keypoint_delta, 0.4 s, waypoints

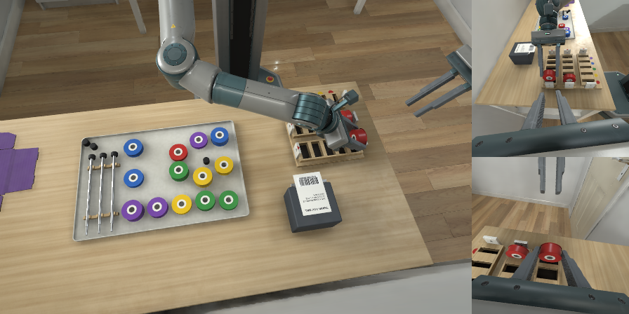R 368 713 407, 74 67 11, 15 0 -99, 55. L 499 620 450, -63 74 -22, -32 1 95, 28. Base. Camera 786, 2 90 43, 100 -2 0

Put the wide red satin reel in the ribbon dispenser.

R501503500501501490498501509 L500500500 B500500500
